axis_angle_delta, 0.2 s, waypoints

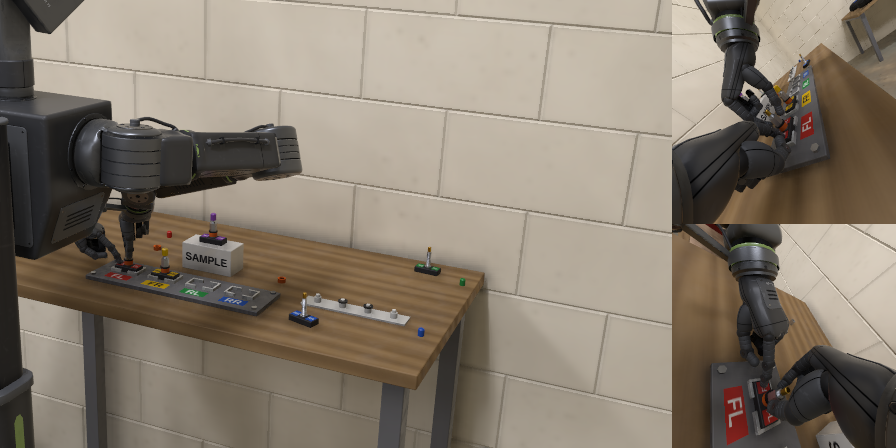R 401 32 916, 0 0 -100, 74 67 0, 8, tips 14 25 105, 13 53 106, 5 38 58, -8 35 52, -18 34 47. L 388 106 877, 9 -21 -97, -42 88 -23, 0, tips 28 -66 79, 24 -93 102, 4 -34 54, -8 -32 50, -18 -32 46. Base. Camera -1048 -973 1567, 89 33 -31, 37 -93 5

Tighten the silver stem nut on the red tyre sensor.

right position: 0.1 0.0 0.0; gripper: 0.8; thumb: -1.0 0.1 0.0; index: 0.8 -0.1 0.0; middle: 0.0 0.0 -0.1; ring: 0.0 0.0 0.0; little: 0.0 0.0 -0.1
left position: 0.0 0.1 -0.3; rotation: 0.94 0.33 0.01 0.8; thumb: 0.0 -0.1 0.0; index: -0.1 0.7 0.2; middle: 0.0 0.0 0.0; ring: 0.0 0.0 0.0; little: 0.0 0.0 0.0
base: 0.0 0.0 0.0
